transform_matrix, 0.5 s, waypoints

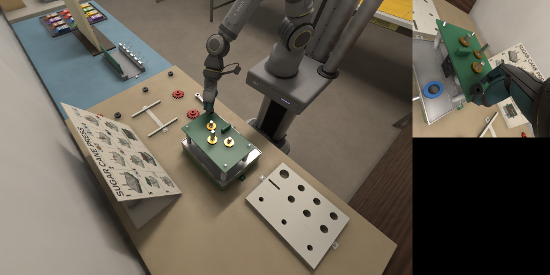R 460 -51 180, 0 0 -100, 91 42 0, 13, tips 13 21 105, 13 56 105, 5 38 53. Base. Camera 804 285 718, -38 -40 -83, -71 70 -1
matrix: -0.419 0.908 -0.002 0.460 0.908 0.419 -0.001 -0.051 0.000 -0.002 -1.000 0.180; gripper: 0.013; thumb: 0.013 0.021 0.105; index: 0.013 0.056 0.105; middle: 0.005 0.038 0.053
base: 0.000 0.000 0.000

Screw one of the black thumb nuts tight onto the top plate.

matrix: -0.182 0.983 0.000 0.459 0.983 0.182 -0.008 -0.051 -0.008 -0.001 -1.000 0.177; gripper: 0.000; thumb: 0.014 0.035 0.101; index: 0.015 0.042 0.101; middle: 0.005 0.038 0.052
